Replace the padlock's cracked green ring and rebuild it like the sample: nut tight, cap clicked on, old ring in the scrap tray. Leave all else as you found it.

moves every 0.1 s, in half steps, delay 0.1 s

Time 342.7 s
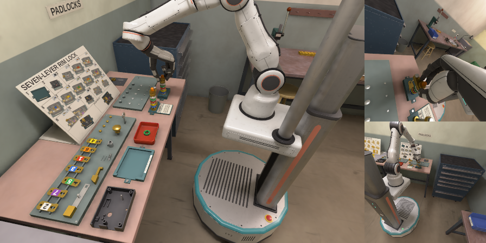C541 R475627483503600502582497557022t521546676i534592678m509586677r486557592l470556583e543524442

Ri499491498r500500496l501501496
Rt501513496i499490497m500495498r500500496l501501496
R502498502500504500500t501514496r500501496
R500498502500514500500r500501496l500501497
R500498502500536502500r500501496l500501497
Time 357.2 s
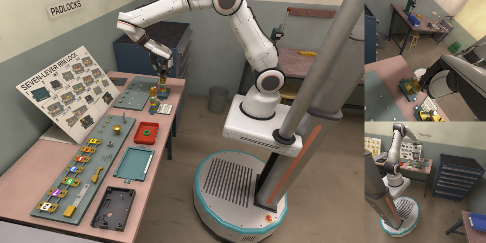C541 R475622483502600502597498524000t521559676i534571678m509571677r486558589l470556580e539528447

R502508502
R502500502
R504492501
R504492501l500500501
hold
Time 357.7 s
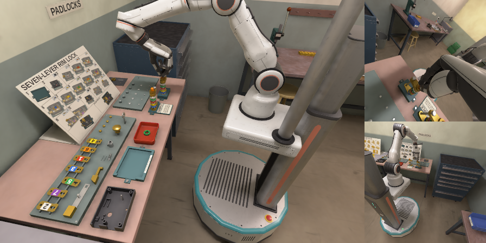C541 R475620483503600501597496524000t521559676i534572678m509571678r486558589l470556580e539528447

Rt500504499i499499499m500500499
Rt500505499i499498499m500499499
hold
Rt500501499i500501499m500501499r500500501l501500501
Rt500494500i501508500m500508500r500500503l501500502
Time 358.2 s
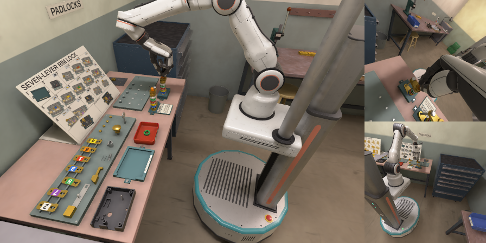C541 R475620483503600501597496524000t522560676i534574678m509573677r486558590l470556581e539528447

Rt500489500i500511500m500511500l500500503
Rm500510501r500500503
Rr500499502l500499502
hold
Rt500499501
hold
